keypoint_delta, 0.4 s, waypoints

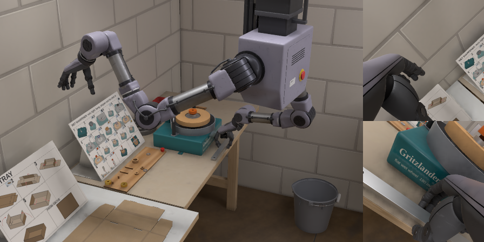R 205 1188 2205, -1 100 0, -92 -1 40, 33, tips 16 26 123, 23 74 125, 5 74 124, -11 40 64, -27 37 58. L -387 675 1716, 0 100 0, 83 0 -56, 96, tips 15 12 123, 26 -105 124, 5 -106 125, -16 -106 122, -40 -102 103. Base. Camera 1202, -1 43 90, 100 1 0

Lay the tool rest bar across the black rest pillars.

R494501503505500497497500500t499492502i500498501m500498502r500500502l500500501 L500500500 B500500500
